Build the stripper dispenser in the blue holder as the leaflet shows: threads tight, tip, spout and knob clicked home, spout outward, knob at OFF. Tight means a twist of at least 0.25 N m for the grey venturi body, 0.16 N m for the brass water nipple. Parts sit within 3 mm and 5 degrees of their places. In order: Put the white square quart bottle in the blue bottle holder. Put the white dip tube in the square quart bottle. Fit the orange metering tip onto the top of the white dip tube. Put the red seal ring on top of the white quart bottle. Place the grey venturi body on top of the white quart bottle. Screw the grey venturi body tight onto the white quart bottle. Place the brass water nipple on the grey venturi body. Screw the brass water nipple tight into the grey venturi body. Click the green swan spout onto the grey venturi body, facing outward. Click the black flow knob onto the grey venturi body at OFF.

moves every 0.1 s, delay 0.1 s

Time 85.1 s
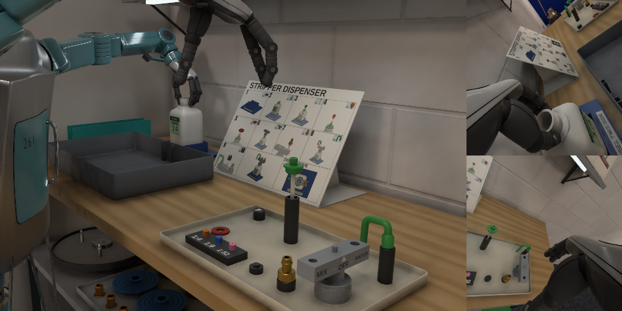C513 R501508418500600500600500510096t515488623i521606624m504606625e442493360 L465547650501600500415501553031t516478624i524431625m506432625e402503612

L500511500
L500508500
L500504500500500499500
hold
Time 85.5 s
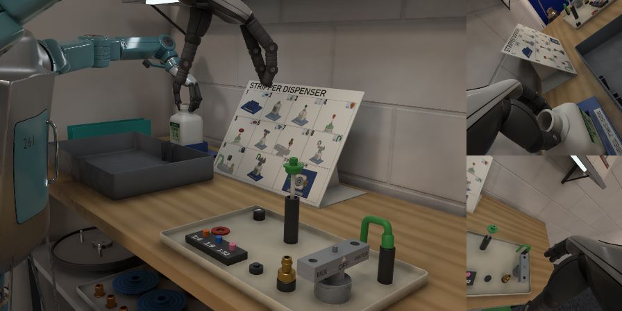C513 R501508418500600500600500510096t515488623i521606624m504606625e442493360 L465550650501600500415501553031t516478624i524431625m506432625e401504612

L500500500
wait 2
Lt501488498i499507499m500506498
Lt499500500i500501500m500501500
Lt500501500i500499500m500499500
Lt500501500i500498500m500498500
Lt500501500i500498500m500498500
Lt500502500i500497500m500497500
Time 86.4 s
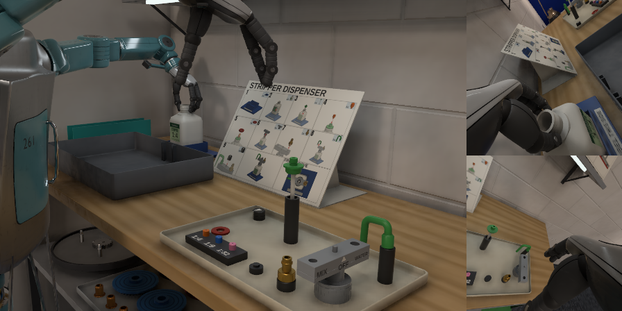C513 R501508418500600500600500510096t515488623i521606624m504606625e442493360 L465551650502600500415501553036t515481625i524429626m506430626e401504612

Lt500507500i500492500m500491500
Lt500507500i500491500m500489500
hold
hold
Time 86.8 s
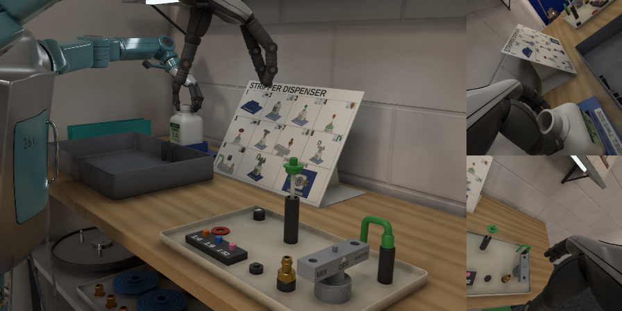C513 R501508418500600500600500510096t515488623i521606624m504606625e442493360 L465550650502600500415501553051t515487625i524421626m506420626e401504612

hold
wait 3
L500497500
L500492500500500501500
L500484499
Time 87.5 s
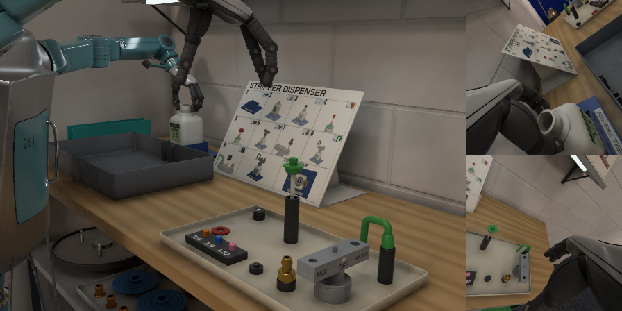C513 R501508418500600500600500510096t515488623i521606624m504606625e442493360 L465549650501600500415501553054t515488625i524419626m506418626e401504612

L501477497
L504475491500499500500
L507477481500498501500
L511484468500497501500
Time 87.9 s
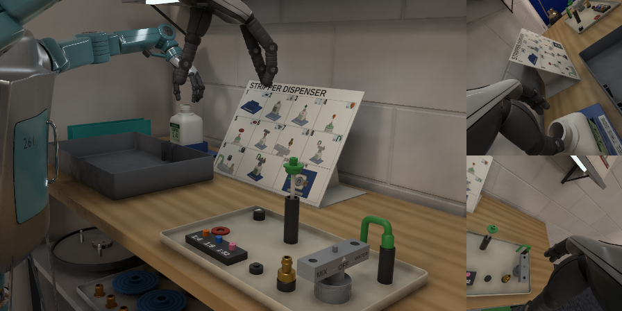C513 R501508418500600500600500510096t515488623i521606624m504606625e442493360 L466539646500600500414500552054t515488625i524419626m506418626e398501612

L516490456500497500500
L520495447500497500500
L521498441499496500500
L522500438499495500500
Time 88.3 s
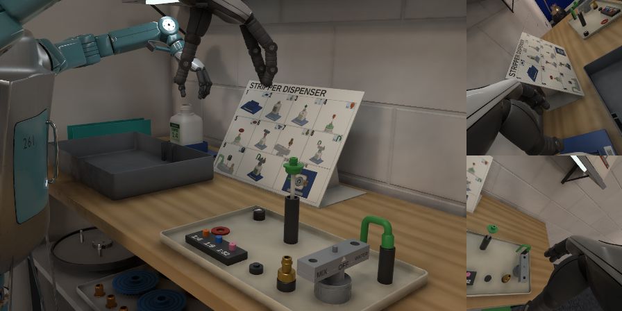C513 R501508418500600500600500510096t515488623i521606624m504606625e442493360 L474537625500600501412499547054t515488625i524419626m506418626e391505614

L522500438499496500500e501497500
L522500438499496500500e506492498
L522501438499496500500e512489497
L523501438499496499500e518487496
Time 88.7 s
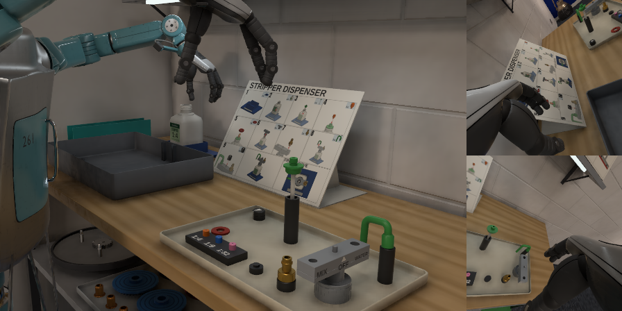C513 R501508418500600500600500510096t515488623i521606624m504606625e442492360 L482536603499600501409499542054t515488625i524419626m506418626e392503613

L523500438499496499500e523482494
L522499439499495500500
L522499439499495500500
L522500438499496500500
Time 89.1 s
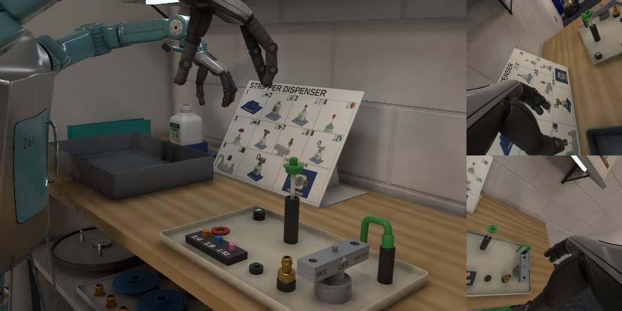C513 R501508418500600500600500510096t515488623i521606624m504606625e442492360 L493536573499600500406499535054t515488625i524419626m506418626e405493610

L522500438500496500500e539474479
L522499439500496499500e540473474
L522499439499496499500e541475469
L522500439499495500500e542479464
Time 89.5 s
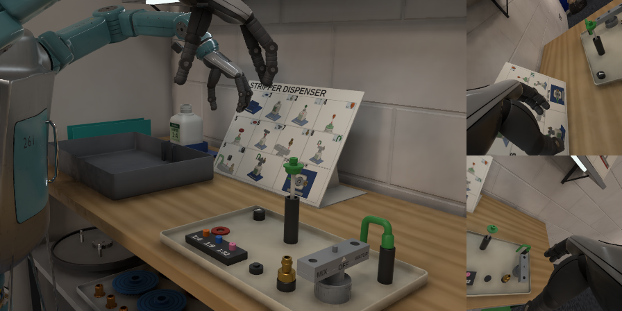C513 R501508418500600500600500510096t515488623i521606624m504606625e442492360 L501536551499600501405499530054t515488625i524419626m506418626e418485602

L522500439500495500500e541481459
L523499439500495499500e538483455
L522499439499496499500e536488452
L522499439499496499500e533493450
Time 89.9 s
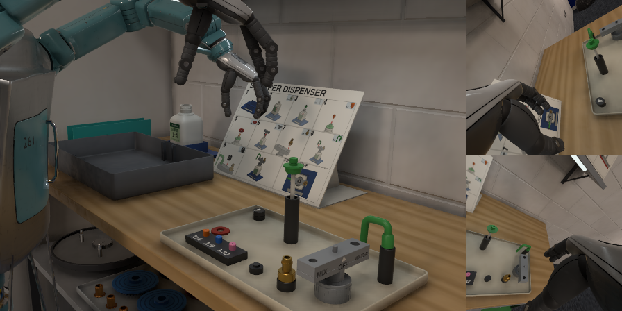C513 R501508418500600500600500510096t515488623i521606624m504606625e442492360 L512536521499600500403499523054t515488625i524419626m506418626e439475580

L522499439500496499500e531497446
L523499439500495499500e528500441
L522499439500495499500e523503439
L522500439500496499500e519509438
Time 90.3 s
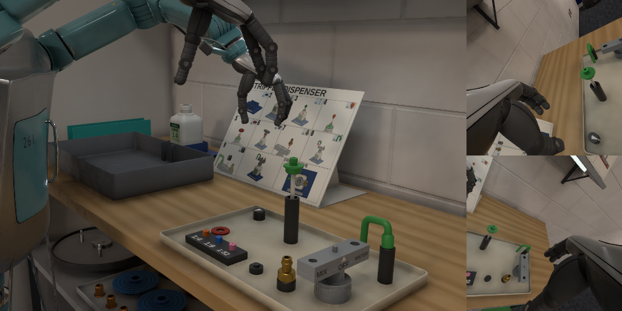C513 R501508418500600500600500510096t515488623i521606624m504606625e442492360 L521536499499600500401499517054t515488625i524419626m506418626e449475562

L522499440500496499500
L520499446500496499500e512524443
Re500500500 L517499454500497499500e509530449
L513500468500498500500e505528460
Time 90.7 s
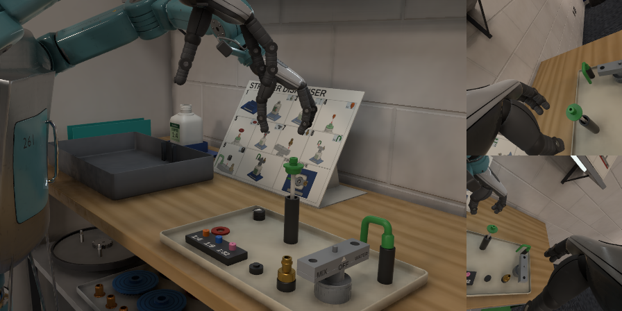C513 R501508418500600500600500510096t515488623i521606624m504606625e442492360 L530535472499600500401499511054t515488625i524419626m506418626e457485530

L509500480e501520473
L504500491500499499500
hold
L501500501
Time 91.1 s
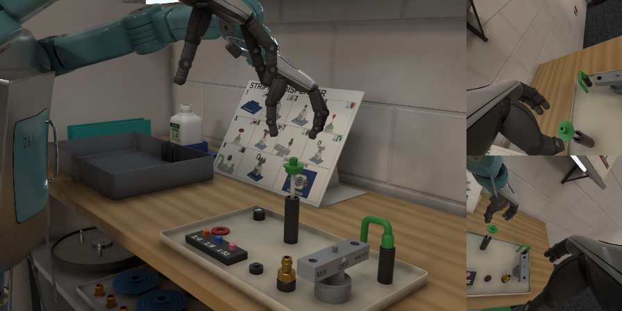C513 R501508418500600500600500510096t515488623i521606624m504606625e442492360 L532535467499600500400499510054t515488625i524419626m506418626e457490522

hold
hold
hold
L501504500t500495500i500503500m501503500
L501510500t500489500i500508500m501509500
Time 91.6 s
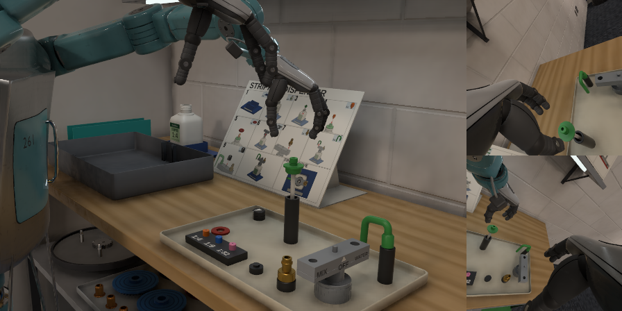C513 R501508418500600500600500510096t515488623i521606624m504606625e442492360 L532536467500600500400500510053t515487625i524420626m506419626e458490523

L501518500t500487500i500513500m500513500e503513505
L501523500499500500500t500498499i500502499m500502499e506520506
L501522500t500494499i499503499m500503499e505520506
L500518500t500497500i500504500m500504500e504516503
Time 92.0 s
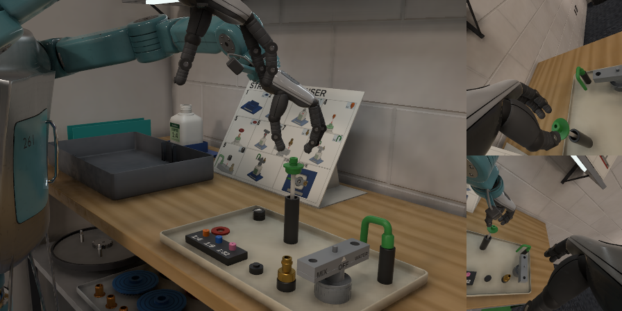C513 R501508418500600500600500510096t515488623i521606624m504606625e442492360 L533543467500600500400500510036t515478624i524428625m507427625e459495524

L499512500t500497500i500504500m500505500e502512504
L500506500t500501500i500499500m500501500e501508502
L500503500t500495499i500502499m500502499
Lt500499500i500502500m500501500
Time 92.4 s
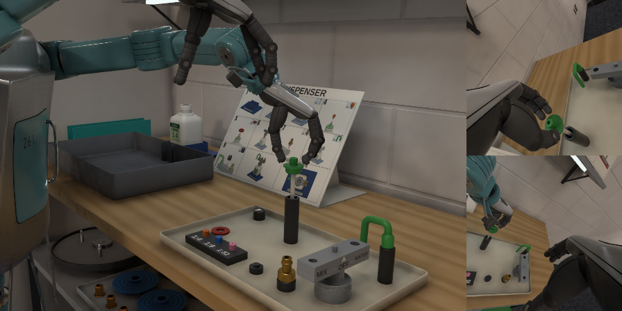C513 R501508418500600500600500510096t515488623i521606624m504606625e442492360 L533548467500600500400500510028t515474624i524431625m507431625e460501525

Lt500499500i500501500m500501500
Lt500497500i500501500m500502500
Lt499500500i500499500m500501500
Li500501500m500501500
Lt500497500i500503500m500504500
hold
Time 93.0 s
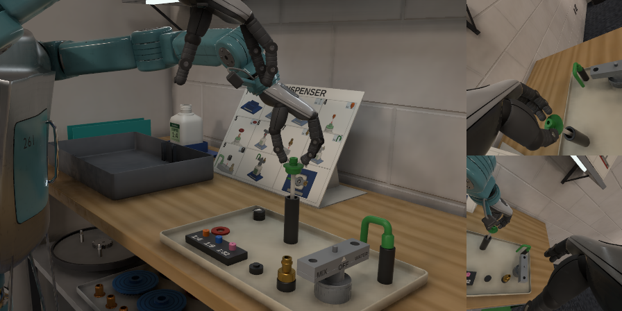C513 R501508418500600500600500510096t515488623i521606624m504606625e442492360 L533548467500600500400500510023t515472624i524434625m506435625e460501525

Li500504500m500504500
Lt500497500i500504500m500504500
Lm500504500
Lt500497500i500504500m500505500
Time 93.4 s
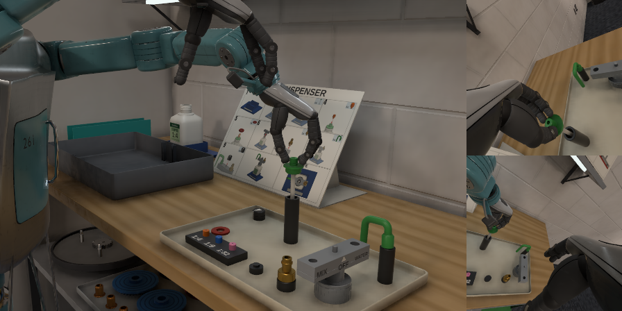C513 R501508418500600500600500510096t515488623i521606624m504606625e442492360 L533548467500600500400500510014t515468624i524438625m506440625e460501525

Lt500497500i500504500m500505500
Lt500497500i500504500m500505500
Lt500502500i500504500m500499500
Li500504500
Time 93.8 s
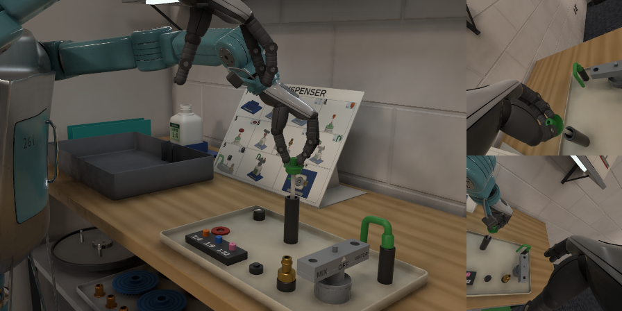C513 R501508418500600500600500510096t515488623i521606624m504606625e442492360 L533548467500600500400500510010t516467624i524442625m507443626e460501525

Lt500496499i499500500m500503499
L500498500t500493499
L500494500
L500483500t500496499i500501499
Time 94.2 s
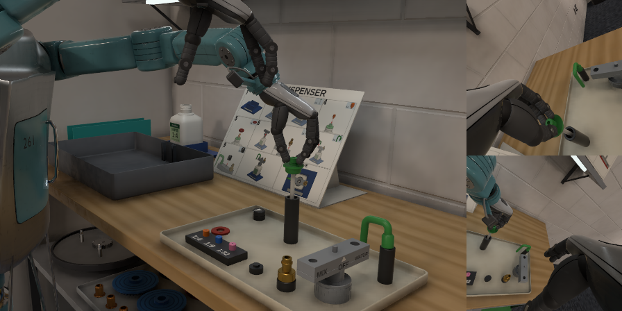C513 R501508418500600500600500510096t515488623i521606624m504606625e442492360 L533547467500600500400500510009t516466624i523442626m507444626e460501525

L500469500i500502499
L500458500
L500452500
L500456500
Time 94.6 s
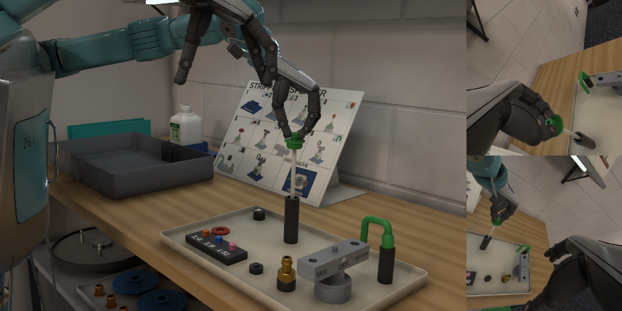C513 R501508418500600500600500510096t515488623i521606624m504606625e442492360 L533531467500600499400500510008t516466624i524442625m507444626e458493522

L500466500
L500480500
L500491500
hold
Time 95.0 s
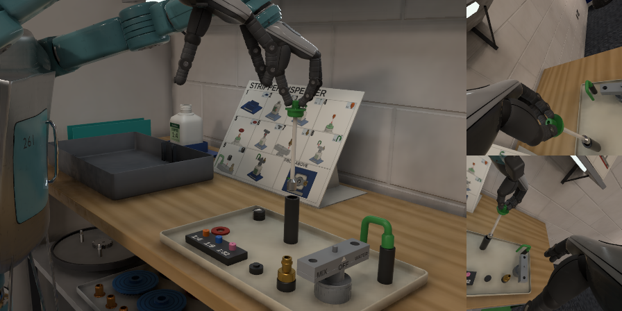C513 R501508418500600500600500510096t515488623i521606624m504606625e442492360 L533521467500600499400500510008t516466624i524442625m507444626e456489518

hold
Lt499496499
L499500501
L497499506500499500500
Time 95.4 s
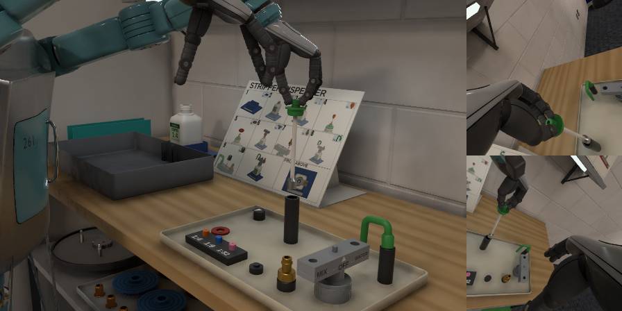C513 R501508418500600500600500510096t515488623i521606624m504606625e442492360 L532521467500600500400500510008t516466624i524442625m507444626e456489519

L493498514500498500500e504492525
L488497527500496500500m499503498
L482496538500495500500t500495499
L477495548500494500500
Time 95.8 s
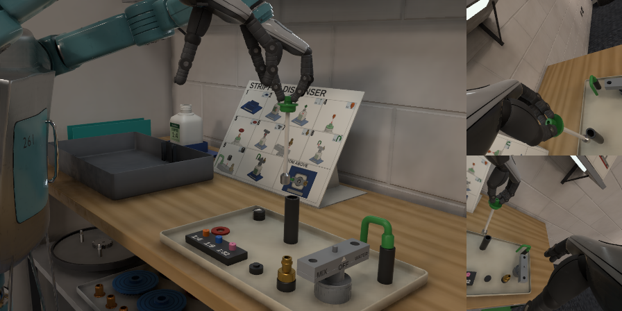C513 R501508418500600500600500510096t515488623i521606624m504606625e442492360 L528520477500600500400500505008t516466624i524442625m506444625e458485535

L474494554500493500500
L472493558500492501500e487491561
L471493559500492501500e482492558
L471493558500492501500e479495554
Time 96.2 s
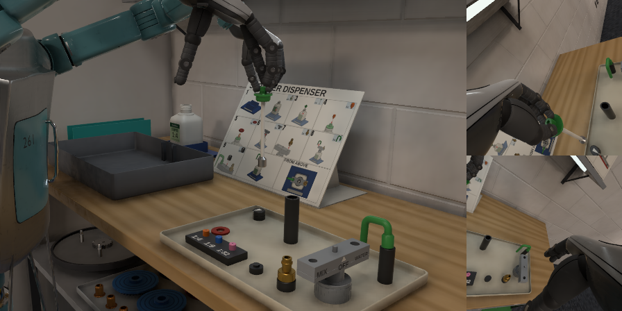C513 R501508418500600500600500510096t515488623i521606624m504606625e442492360 L516517501501600500400501494007t516465624i524442625m506444625e453482561

L472494558500493502500e476497550
L472492558500493501500
L472494558500492501500
L472493558500492501500
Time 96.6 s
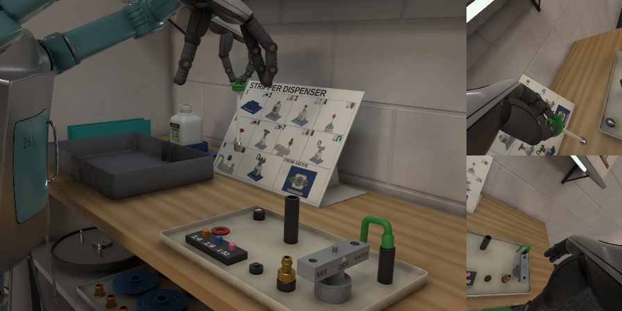C513 R501508418500600500600500510096t515488623i521606624m504606625e442492360 L505515522501600499401501485007t516465624i524442625m506444625e444482578

L472493558501492501500t498496499
L472493559501492501500e461505537
L472493559500492501500
L472493558500492501500
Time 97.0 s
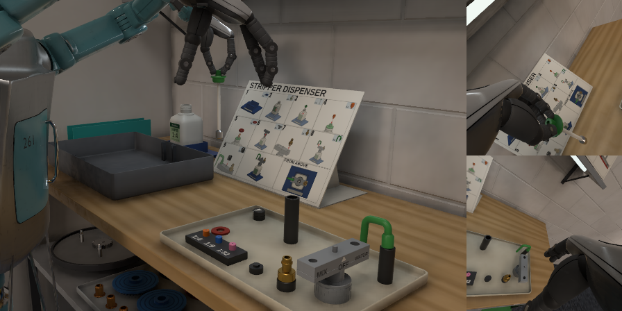C513 R501508418500600500600500510096t515488623i521606624m504606625e442492360 L492512549501600499404501472008t515466624i524442625m506444625e425485599

L472493558501492501500
L472493557501493501500
L472493557500493501500
L472493558500492500500
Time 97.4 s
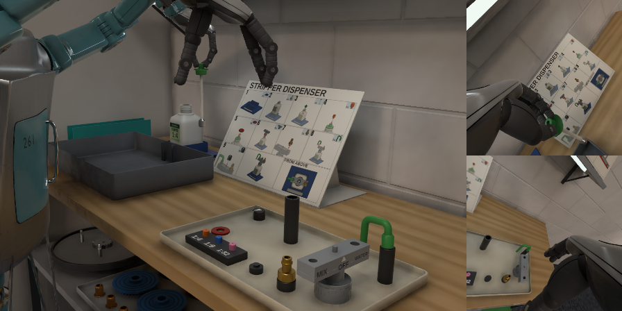C513 R501508418500600500600500510096t515488623i521606624m504606625e442492360 L480509574501600499408500462008t515466624i524442625m506444625e408492609

L472494558500492500500
L473494557501492501500
L473494557501492501500
L472493558501492500500
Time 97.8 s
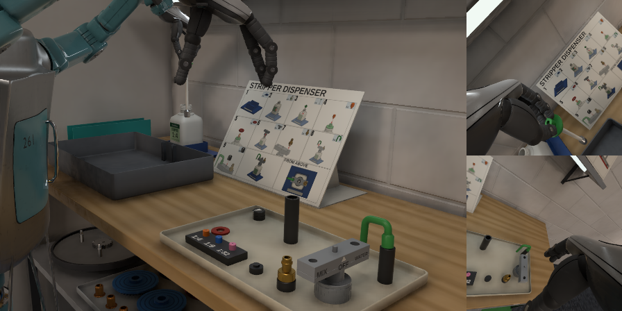C513 R501508418500600500600500510096t515488623i521606624m504606625e442492360 L468506598500600499413500451008t515466624i524442625m506444625e393500613

L472493558500492500500
L472493557500492500500
L473494556501493500500
L475495551501494501500
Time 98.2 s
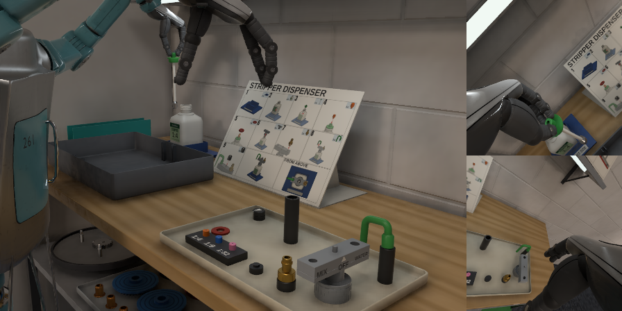C513 R501508418500600500600500510096t515488623i521606624m504606625e442492360 L456503622501600499419500442008t515466624i524442625m506444625e383505614

L479495543501494501500
L485496531501495500500
L491498520501497500500
L496499509
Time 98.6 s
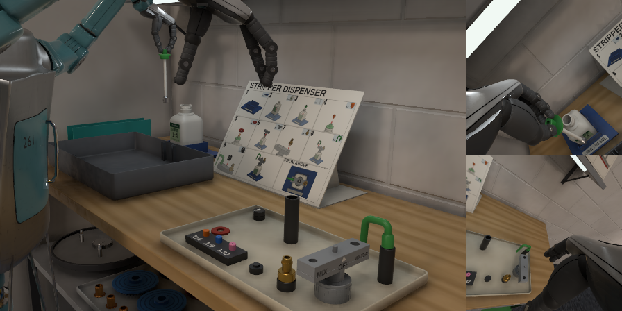C513 R501508418500600500600500510096t515488623i521606624m504606625e442492360 L449502636500600499423500437008t515466624i524442625m506444625e381506614

hold
hold
L500500500
hold
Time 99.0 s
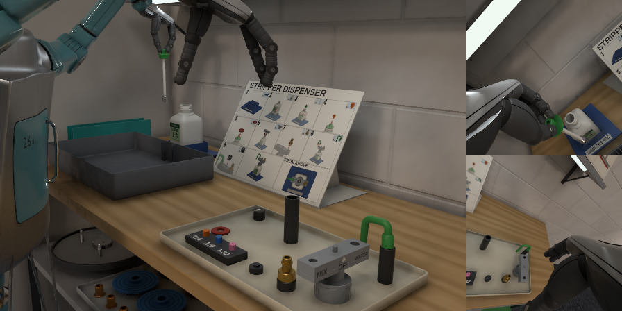C513 R501508418500600500600500510096t515488623i521606624m504606625e442492360 L449502637500600500423500436008t515466624i524442625m506444625e381506614

L501500501501500499500
L503501502502500498500
L504501503502500497500
L504502503502500496500
L504502503503500495500
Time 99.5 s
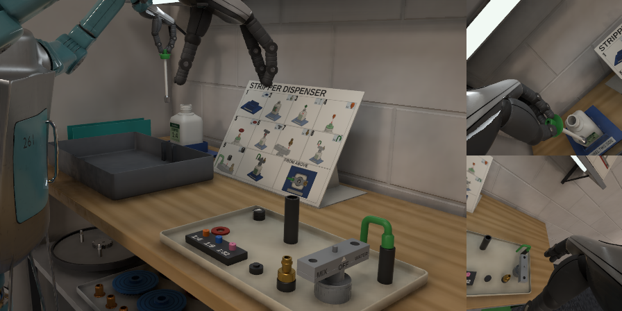C513 R501508418500600500600500510096t515488623i521606624m504606625e442492360 L450502638504600502423504436008t515466624i524442625m506444625e380507614

L504502504503500496500
L504501504503500496500
L504502503503500496500
L504502503503500496500
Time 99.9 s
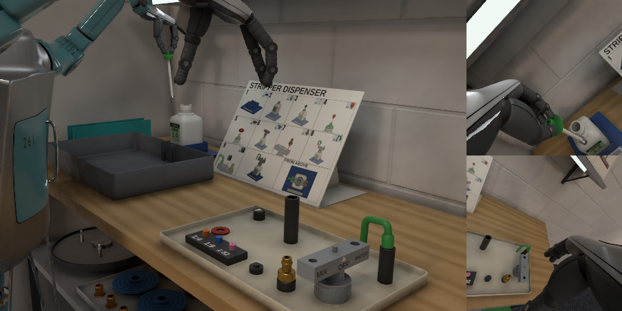C513 R501508418500600500600500510096t515488623i521606624m504606625e442492360 L452503640509599506423511437008t515466624i524442625m506444625e378508613

L504502504503500496500
L504502504503500496500
L503502503503500496500
L504501503503500496500
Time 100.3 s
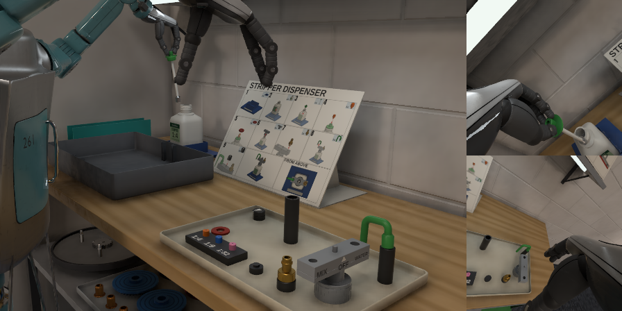C513 R501508418500600500600500510096t515488623i521606624m504606625e442492360 L454504641515598511424518437008t515466624i524442625m506444625e375509613

L504501504503500496500
L503503503502500497500
L502504502
L502506501
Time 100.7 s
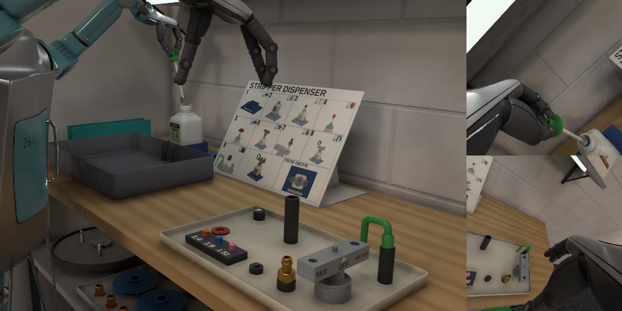C513 R501508418500600500600500510096t515488623i521606624m504606625e442492360 L455505643520597515425525438008t515466624i524442625m506444625e373511613

L503508502
L505512504499500501500
L508517507497500503500
L511522509496500505500
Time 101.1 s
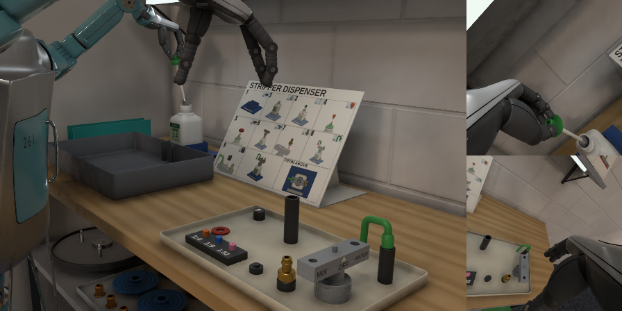C513 R501508418500600500600500510096t515488623i521606624m504606625e442492360 L457509644519597514425523438008t515466624i524442625m506444625e373511613

L512526510495500506500
L512529510495500507500
L511531509494500507500
L510533508494500507500
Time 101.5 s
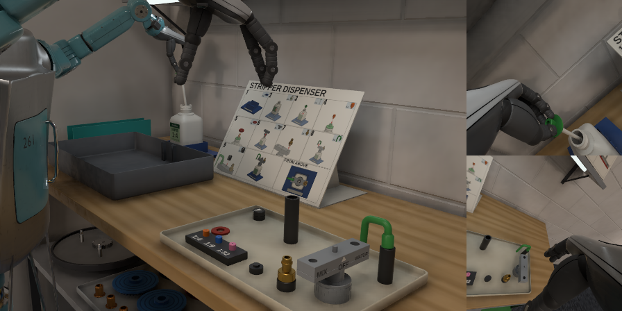C513 R501508418500600500600500510096t515488623i521606624m504606625e442492360 L462520648509599506423511437008t515466624i524442625m506444625e377509613

L508533507495500507500
L506532504496500505500
L502532502
L500528501499500501500
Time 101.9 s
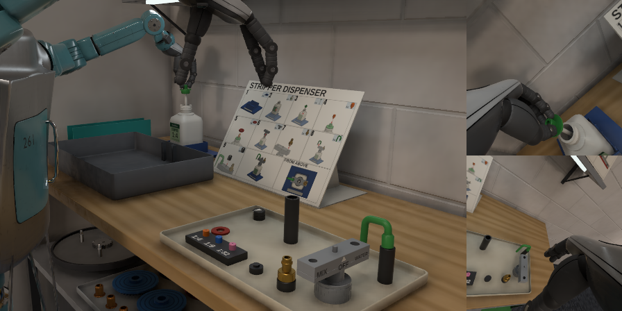C513 R501508418500600500600500510096t515488623i521606624m504606625e442492360 L464534650501600499423500436008t515466624i524442625m506444625e379509614

L499523500
L500515500
L500509500
hold
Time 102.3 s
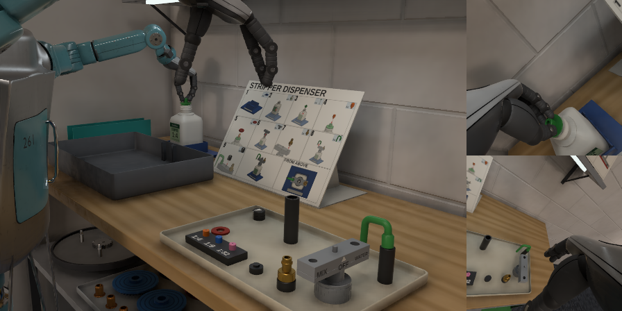C513 R501508418500600500600500510096t515488623i521606624m504606625e442492360 L464542650500600498423499436008t515466624i524442625m506444625e378510614

L500501500
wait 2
Lt500498500m500501500
Lt500499500i500499500m500500501
Lt500501500m500499500
Lt500502500i500498500m500498500
Lt500503500i500497500m500497499
Lt500503500i500497500m500497500
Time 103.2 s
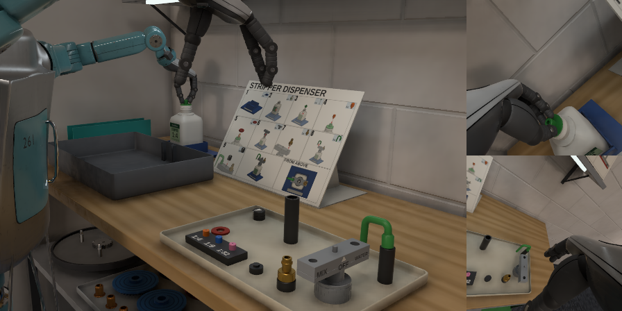C513 R501508418500600500600500510096t515488623i521606624m504606625e442492360 L464543650500600498423499436011t515468625i524441625m506442625e378510613

Lt500506500i500493500m500491500
hold
hold
hold
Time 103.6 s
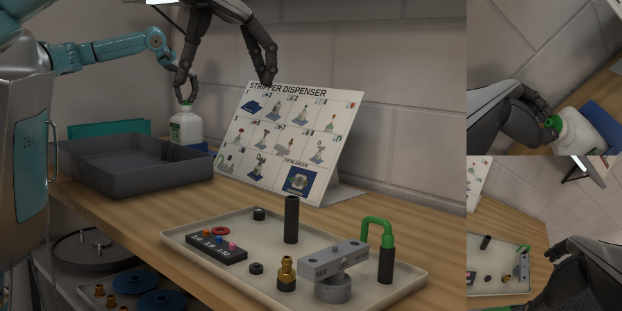C513 R501508418500600500600500510096t515488623i521606624m504606625e442492360 L464543650500600498423499436024t515473625i524434625m506434625e378510613

hold
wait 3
L500498500t500504500i500496500m501496500
L501494499
L502490498m500497500
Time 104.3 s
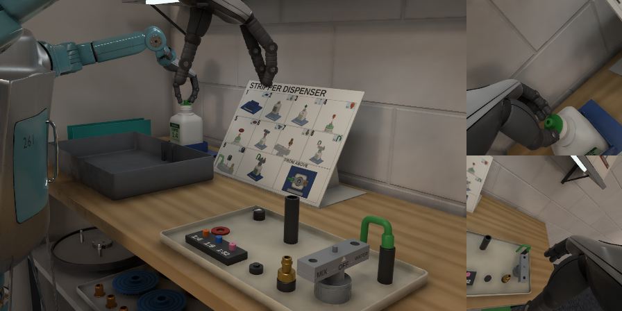C513 R501508418500600500600500510096t515488623i521606624m504606625e442492360 L464543650500600498423499436030t515476625i524431625m506431625e378510614

L504488494501500500500
L510490485501501500500
L517492475501502500500
L524499464500504500500
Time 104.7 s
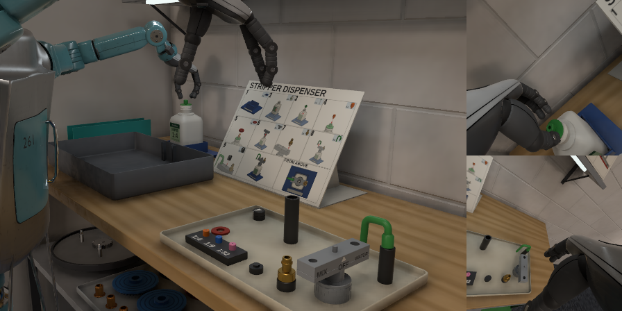C513 R501508418500600500600500510096t515488623i521606624m504606625e442492360 L467538646500600499422500437033t515477625i524429625m506429625e381509614

L529506455500504500500
L531510448500504500500
L531510445500505500500
L530511444500505500500
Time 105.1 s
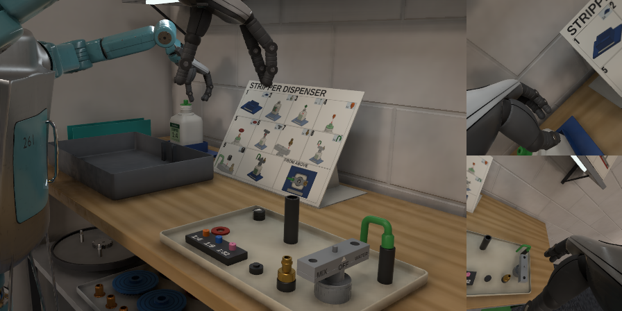C513 R501508418500600500600500510096t515488623i521606624m504606625e442492360 L480541627500600500419500442033t515477625i524429625m506429625e389508614

Re499500500 L528512443500505500500e529493497
L526512442500505500500e531492496
L524510442500505500500e532492494
L521511441499505500500
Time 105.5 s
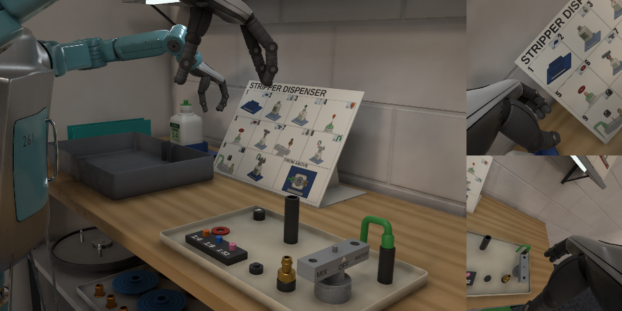C513 R501508418500600500600500510096t515488623i521606624m504606625e443493360 L491546602500600501415500448033t515477625i524429625m506429625e403505612

L520511440499505500500
L517512439500506500500
L515512439500506500500
L513512438499505500500e538496481
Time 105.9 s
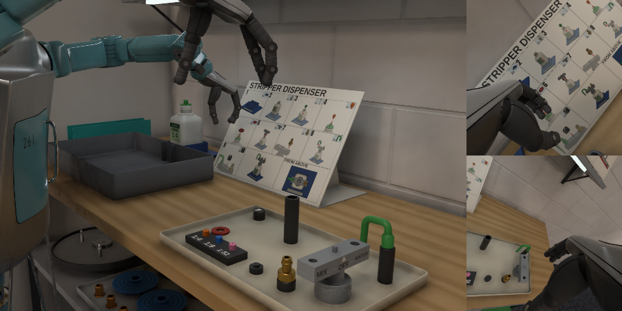C513 R501508418500600500600500510096t515488623i521606624m504606625e443493360 L499550577500600500411500455033t515477625i524429625m506429625e418504606

L510511438499505500500
L507511438500505500500
L506512438500505500500
L503512437500505500500e536502469
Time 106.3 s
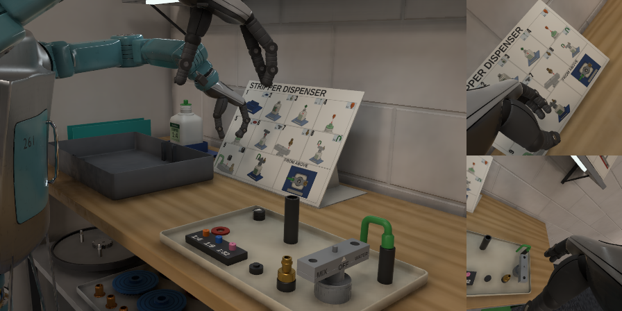C513 R501508418500600500600500510096t515488623i521606624m504606625e443493360 L503555551500600500408500461033t515477625i524429625m506429625e435504596

L501511437500505500500e534500466
L498512437500505500500e532501463
L496512437500505500500e530503460
L494511437500505500500e528506456
